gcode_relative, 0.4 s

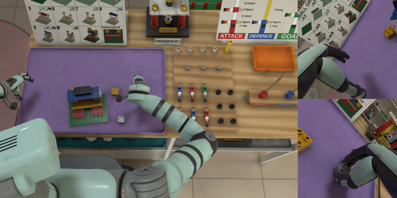R 483 -187 826, 0 0 -100, 100 -1 0, 26, tips 13 20 104, 20 58 105, 6 58 105. L 432 250 924, 1 -1 -100, -96 29 -1, 72, tips 13 3 105, 20 -81 106, 6 -81 105. Base. Camera 20 -237 1949, 35 0 -94, 1 -100 0

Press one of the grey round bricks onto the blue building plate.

T1 G91 G1 X0.0 Y0.0 Z0.0 A0.0 B0.0 C0.0 S10.3
T1 M100 (thumb) 0.2 1.2 -0.1
T1 M100 (index) 0.0 -1.2 -1.0
T1 M100 (middle) -0.9 -1.9 0.1
T2 G91 G1 X-0.4 Y-0.4 Z-0.9 A0.0 B0.0 C0.0 S71.7
